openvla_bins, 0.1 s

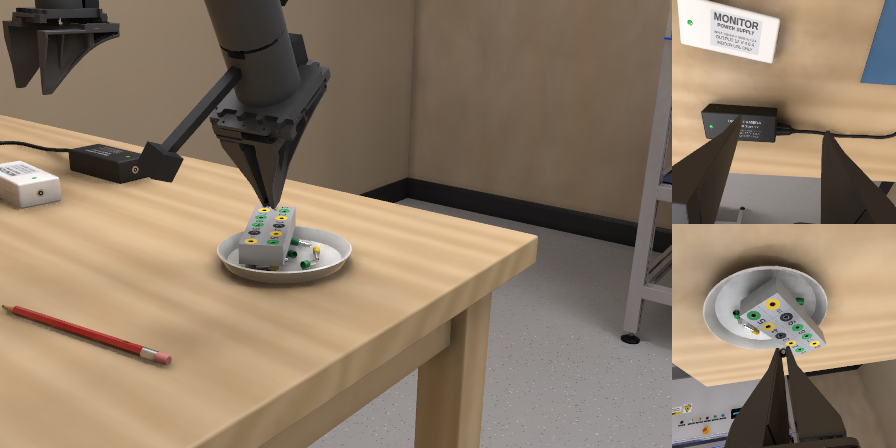R -61 -26 698, 18 68 72, -89 -20 41, 6. L -387 -182 977, -1 95 31, -70 -23 68, 75. Camera 264, 1 -95 -32

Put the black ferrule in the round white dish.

129 127 127 126 125 127 12 128 128 128 128 128 128 255
